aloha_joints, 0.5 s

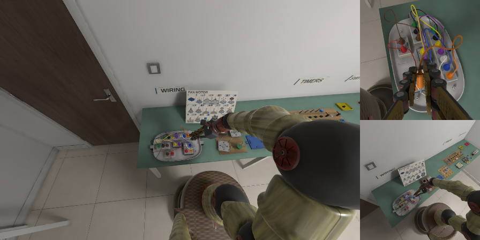R joints 12 -23 52 116 51 50 48, 381 93 236, 11 58 -81, 99 -16 2, 11. Torso joints 279. Base. Camera 44 190 938, 56 -2 -83, -3 -100 0
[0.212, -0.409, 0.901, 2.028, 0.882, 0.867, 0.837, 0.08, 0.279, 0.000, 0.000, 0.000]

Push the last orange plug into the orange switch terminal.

[0.379, -0.337, 1.212, 1.961, 1.277, 1.050, 0.343, 0.07, 0.279, 0.000, 0.000, 0.000]
